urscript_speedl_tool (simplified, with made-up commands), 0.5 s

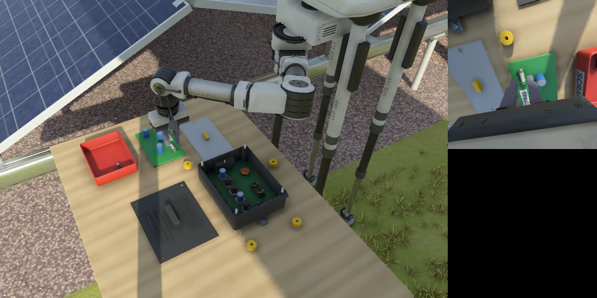R -166 861 910, 0 100 0, -87 0 -49, 21. Base. Camera 914, 0 70 71, 100 0 0

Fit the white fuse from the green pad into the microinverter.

speedl(in_tool([-0.002, 0.000, 0.045, 0.00, 0.00, 0.00]), a=5)
rq_move(206)
set_base([0.000, 0.000, 0.000])
